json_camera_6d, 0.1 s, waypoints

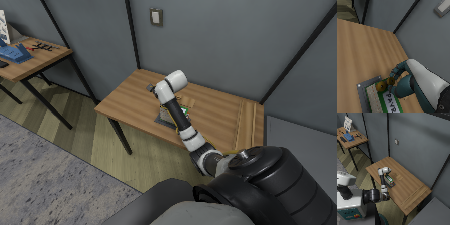R -13 -70 733, -1 63 77, -25 -75 61, 21, tips 14 29 125, 24 66 126, 6 64 125, -10 41 58, -22 41 52. Base. Head -34 49. Camera 660, 1 -64 -77
{"arm": {"position": [-0.013, -0.070, 0.733], "rotation": [-0.969, 0.185, -0.165, -0.248, -0.750, 0.613], "gripper": 0.021, "thumb": [0.014, 0.029, 0.125], "index": [0.024, 0.066, 0.126], "middle": [0.006, 0.064, 0.125], "ring": [-0.010, 0.041, 0.058], "little": [-0.022, 0.041, 0.052]}, "base": [0.000, 0.000, 0.000], "head": [-0.598, 0.849]}

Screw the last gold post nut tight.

{"arm": {"position": [-0.012, -0.070, 0.734], "rotation": [-0.869, 0.379, -0.317, -0.494, -0.673, 0.550], "gripper": 0.027, "thumb": [0.015, 0.026, 0.125], "index": [0.024, 0.069, 0.126], "middle": [0.006, 0.067, 0.125], "ring": [-0.010, 0.042, 0.058], "little": [-0.021, 0.041, 0.052]}, "base": [0.000, 0.000, 0.001], "head": [-0.597, 0.849]}
